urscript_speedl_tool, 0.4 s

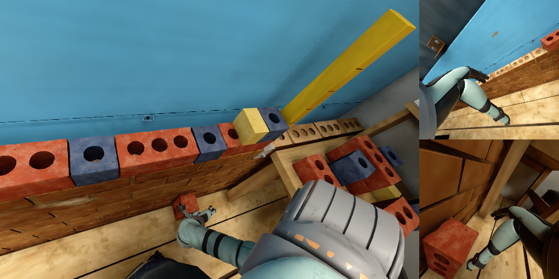R 275 834 181, -2 93 35, 94 -10 32, 81, tips 12 -17 100, 18 96 101, 4 97 101. L -388 63 -350, 0 100 0, 71 0 -71, 81, tips 13 10 103, 18 -89 104, 3 -90 105. Base. Head -49 38. Camera 1066, 31 79 53, 93 -36 0

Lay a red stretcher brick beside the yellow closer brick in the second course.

speedl(in_tool([0.000, 0.001, -0.002, 0.00, 0.00, 0.00]), a=5) # right
rq_move(0) # right
set_thumb([0.000, 0.000, 0.000]) # right
set_index([0.000, 0.000, 0.000]) # right
set_middle([0.000, 0.000, 0.000]) # right
speedl(in_tool([0.000, 0.004, -0.002, 0.00, 0.00, 0.00]), a=5) # left
rq_move(0) # left
set_thumb([0.000, 0.000, 0.000]) # left
set_index([0.000, 0.000, 0.000]) # left
set_middle([0.000, 0.000, 0.000]) # left
set_base([0.078, 0.017, 0.000])
set_head([0.00, 0.00])
